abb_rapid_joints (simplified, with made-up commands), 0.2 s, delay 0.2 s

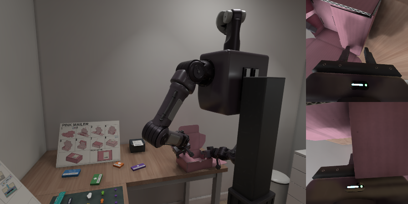R joints 4 29 -94 76 78 -24 47, 341 -159 57, 91 -9 -41, 10 100 0, 2. L joints -2 36 -60 103 5 -39 65, 355 33 76, 48 -34 -81, 9 93 -35, 45. Torso joints 931. Base. Camera -472 677 602, 88 -45 -15, -45 -89 2
T_ROB_R: MoveAbsJ [3.6,28.9,-94.3,76.3,78.4,-24.5,47.3], v10, fine, tool0;
T_ROB_R: g_MoveTo 1.8;
T_ROB_L: MoveAbsJ [-1.9,35.8,-59.6,103.1,4.8,-39.1,65.2], v10, fine, tool0;
T_ROB_L: g_MoveTo 44.7;
Set_torso [930.7];
Set_base [0.0,0.0,0.0];

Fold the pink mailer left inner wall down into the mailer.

T_ROB_R: MoveAbsJ [3.6,28.3,-94.5,74.8,78.4,-23.6,48.0], v30, fine, tool0;
T_ROB_R: g_MoveTo 1.4;
T_ROB_L: MoveAbsJ [4.9,29.3,-75.2,97.7,32.9,-51.3,44.9], v400, fine, tool0;
T_ROB_L: g_MoveTo 44.6;
Set_torso [931.6];
Set_base [-0.1,0.0,0.0];
